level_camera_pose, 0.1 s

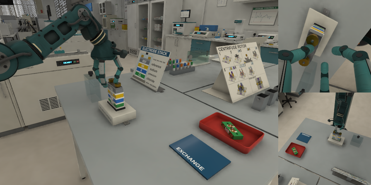R -129 219 602, 0 100 3, -89 1 -46, 43, tips 0 -35 154, 23 13 152, -24 14 152. Base. Camera 385, 0 41 91, 100 0 0
R468555400500600503411501454043t500500500i500500500m500500500 B500500500

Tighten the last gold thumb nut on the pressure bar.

R471556399499600501409500458041t500504500m501500500
